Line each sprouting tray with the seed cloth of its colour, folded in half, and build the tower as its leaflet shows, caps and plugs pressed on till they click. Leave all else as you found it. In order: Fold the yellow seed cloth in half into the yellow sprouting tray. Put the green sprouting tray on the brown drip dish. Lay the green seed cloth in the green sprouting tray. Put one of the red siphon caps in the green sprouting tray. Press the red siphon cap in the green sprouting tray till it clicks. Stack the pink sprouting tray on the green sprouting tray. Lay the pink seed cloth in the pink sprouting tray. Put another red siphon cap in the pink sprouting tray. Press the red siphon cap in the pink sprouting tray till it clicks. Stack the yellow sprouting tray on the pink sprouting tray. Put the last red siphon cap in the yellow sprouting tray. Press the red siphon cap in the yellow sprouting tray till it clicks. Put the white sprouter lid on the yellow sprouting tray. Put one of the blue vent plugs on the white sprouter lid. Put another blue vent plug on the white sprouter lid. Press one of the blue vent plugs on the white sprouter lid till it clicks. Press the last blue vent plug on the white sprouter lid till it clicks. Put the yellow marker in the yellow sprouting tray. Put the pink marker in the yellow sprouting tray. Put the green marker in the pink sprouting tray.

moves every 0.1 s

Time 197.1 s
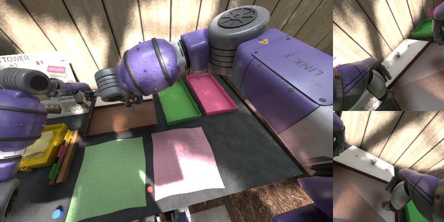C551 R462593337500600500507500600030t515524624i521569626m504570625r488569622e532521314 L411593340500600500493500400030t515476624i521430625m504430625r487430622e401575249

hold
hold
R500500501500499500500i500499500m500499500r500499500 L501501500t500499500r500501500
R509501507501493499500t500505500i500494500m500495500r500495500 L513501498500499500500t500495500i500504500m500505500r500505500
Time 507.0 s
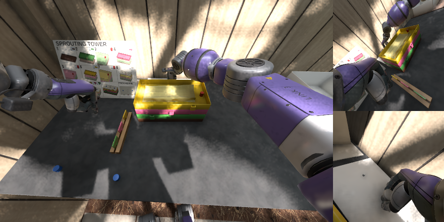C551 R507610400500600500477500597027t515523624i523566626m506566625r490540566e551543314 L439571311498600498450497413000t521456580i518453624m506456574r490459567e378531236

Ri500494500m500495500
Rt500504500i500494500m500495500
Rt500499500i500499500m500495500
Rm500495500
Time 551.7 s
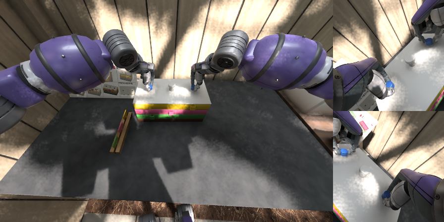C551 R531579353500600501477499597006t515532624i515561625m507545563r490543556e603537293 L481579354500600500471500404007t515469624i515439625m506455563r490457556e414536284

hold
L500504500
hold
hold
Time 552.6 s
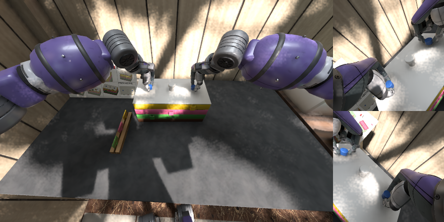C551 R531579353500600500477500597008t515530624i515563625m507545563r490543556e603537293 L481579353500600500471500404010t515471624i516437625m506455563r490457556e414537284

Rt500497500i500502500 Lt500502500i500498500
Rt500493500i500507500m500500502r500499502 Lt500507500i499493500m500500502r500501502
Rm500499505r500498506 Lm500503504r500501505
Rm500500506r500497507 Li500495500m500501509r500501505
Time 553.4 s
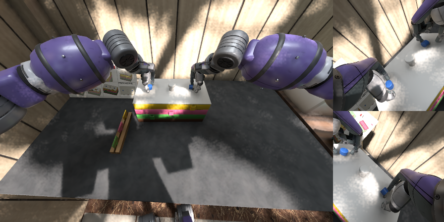C551 R531579353500600500477500597019t515523624i516571625m507544573r490540565e603537293 L481579353500600500471500404020t515478624i515429625m507457572r490459564e414537284

R500496500m500500501 L499496500m500500502
R500492500 L500492500
R500489500 L500489500r500500501
R500489500501500500500 L500489500501500499500
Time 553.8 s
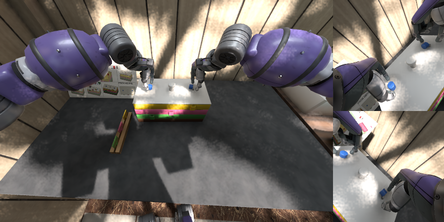C551 R531575353500600500477499597020t515523625i515572625m507544574r490540566e603536293 L480576353500600500471500404020t514478624i515429625m507457574r490460566e413535284

R500490499503500501500 L500489500503500498500
R500490498506500503500 L499489499506500496500
R501490498508500504500 L499490498508500495500
R500490498508500505500 L500491497507500495500
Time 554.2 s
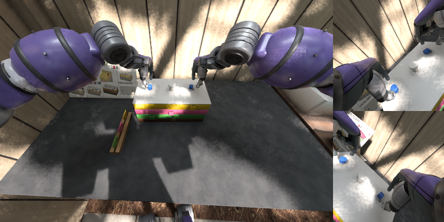C551 R531571353495599510478489597020t515523625i515572625m507544574r490540566e606535290 L480571353506599509471510405020t514478624i515429625m507457574r490459566e410535282

R500494498505500503500 L500494498505500497500
hold
hold
hold
Li500499500
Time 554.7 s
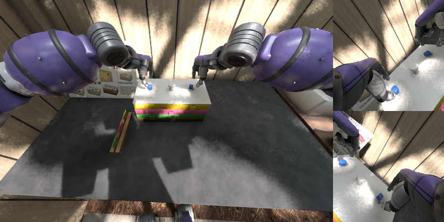C551 R531570352493599513478486597020t515523625i515572625m507544574r490540566e607535289 L480570353508599512472514405020t515478624i515429625m507457574r490459566e408536281

Lt512495501i500494501m499500504
Lt538477495i501466497m498491529r500501515
Lt551457480i506444485m496451551r498481544
Lt541441463i507442476m497406534r494432550
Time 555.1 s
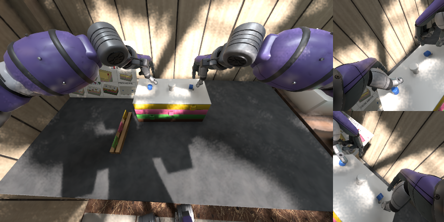C551 R531570352493599513478486597020t515523625i515572625m507544574r490540566e607535289 L480570353507599512472514405025t560450615i518386619m503434618r489455597e408536281

Lt507438455i509462477m500404503r493402521
Lt489456466i507482485m502438481r495419493
Lt488478482i505493493
Lt495495496i499506506m500501500r500491493
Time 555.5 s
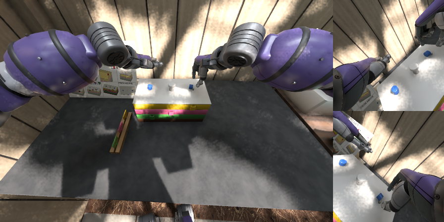C551 R531570352493599513478486597020t515523625i515572625m507544574r490540566e607535289 L480570353507599512472514405027t559399575i526359600m504353608r483364605e408536281

Lt499512508i492536524m499537517r501519511
Lt491527514i491568529m500585505r504565513
Lt479540510i494576518m502593470r506592481
Lt467546497i498557503m503564451r506574455
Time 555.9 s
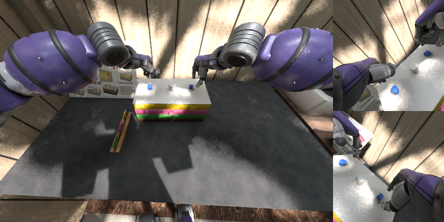C551 R531570352493599513478486597020t515523625i515572625m507544574r490540566e607535289 L480570353507599512472514405000t549421588i517419629m504433615r487425616e408536281

Lt474533493i500529497m502523464r503535454
Lt485519495i500509498
Lt493507498m500501495
Lt497502498i500502499r500500494
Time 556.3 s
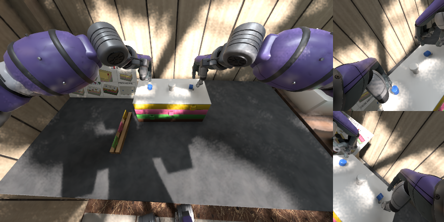C551 R531570352493599513478486597020t515523625i515572625m507544574r490540566e607535289 L480570353507599512472514405000t523454581i517447626m506456578r490460571e408536281

Rt512505500i501506501m499500502r500500501 Lt498502499i500504499m500500496
Rt538523493i501529498m498508529r500497513 Li500503499
Rt551543479i503555485m496548552r497521545
Rt541559462i509560474m497594536r494571550 Li500501500
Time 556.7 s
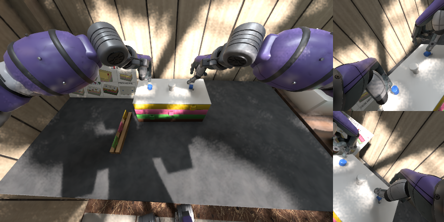C551 R531570352493599513478486597023t560550614i516611619m503565618r489544597e607535289 L480570353507599512472514405000t521455580i517452625m506456574r490460566e408536281

Rt506562455i508540478m500597504r493602519
Rt489544466i509520484m502562481r495586487
Rt487522483i504508493
Rt494504499i500496504m500499500r499512490
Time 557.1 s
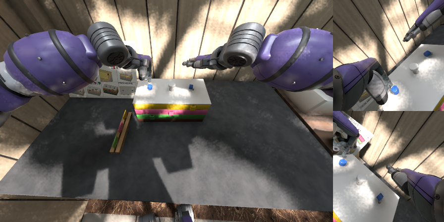C551 R531570352493599513478486597027t559602575i526642599m504647608r483641601e607535289 L480570353507599512472514405000t521456580i517453624m506456574r490460566e408536281

Rt498487509i492466524m499467516r501483513
Rt491472514i491432530m500416506r503435520
Rt480460509i494418518m502406471r507403490
Rt468454496i498441504m502435453r507419454
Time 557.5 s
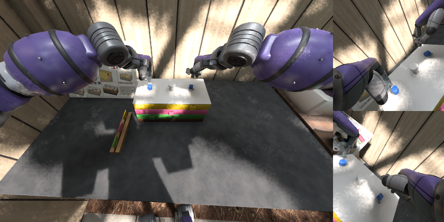C551 R531570352493599513478486597000t543572588i516569629m505554603r486560609e607535289 L480570353507599512472514405000t521456580i517453624m506456574r490460566e408536281

Rt475466494i501466496m502476462r505459452
Rt485482494
Rt494495497m501498494r500499493
Rt498498499i500498500m500499496r500501495
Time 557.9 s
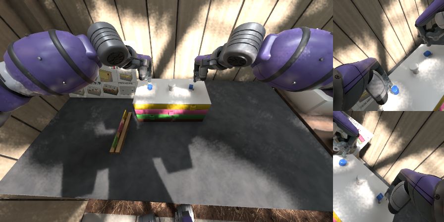C551 R531570352493599513478486597000t523547581i517549625m506544576r490539570e607535289 L480570353507599512472514405000t521456580i517453624m506456574r490460566e408536281

R501502500503500502500t498498499i500498499r500501496 L499502499503500498500
R501504499507500503500 L499504499506500496500
R500506498508500504500 L499506498507500495500
R500506497508500505500t499500500i500502501 L499506498508500495500
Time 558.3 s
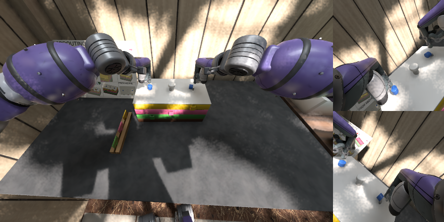C551 R531571352490597520479478595000t522544580i518546624m506543575r490540566e609536286 L480571353512597519472522406000t521456580i517453624m506456574r490460566e406539278

R500506497508500505500t499500500i500502501 L499506498508500495500
R500506498508500504500 L499505498507500495500e491509490
R500504498505499503500 L499503498505501497500
L500502499
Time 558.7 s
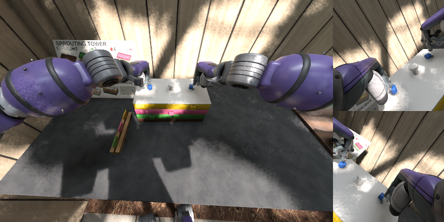C551 R531573352484594530480467592000t521544580i518548625m506543575r490540566e612537282 L480573352518594529473533409000t521456580i517453624m506456574r490460566e402543274

R500500500500500500500 L500501500500500500500
hold
hold
hold
R503496500
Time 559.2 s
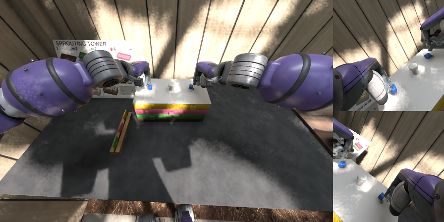C551 R531573352484594530480467592000t521544580i518548625m506543575r490540566e612537281 L480573352518594529474533409000t521456580i517453624m506456574r490460566e402544274

R506493500
R507492500
R508493500500499500500
R515496501498494497500
